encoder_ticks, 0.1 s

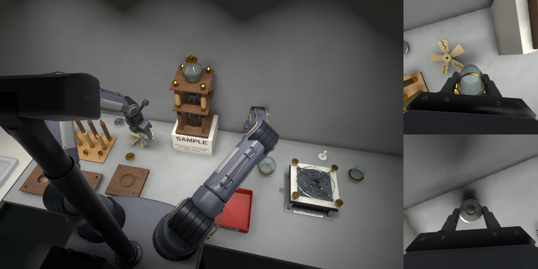R joints 24 64 15 57 -43 48 21, 651 -374 851, 19 -5 -98, -28 -96 0, 55. L joints -5 42 1 102 -35 31 13, 514 148 932, 19 -6 -98, -34 -94 0, 57. Torso joints 585. Base. Camera -219 -311 1887, 63 15 -77, 21 -98 -2
2323,2777,2215,2694,1560,2597,2282,55,1988,2521,2056,3207,1647,2406,2200,57,585,0,0,2048

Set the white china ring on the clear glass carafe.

2323,2681,2216,2788,1573,2606,2295,45,1988,2520,2056,3208,1647,2406,2200,47,585,0,0,2048
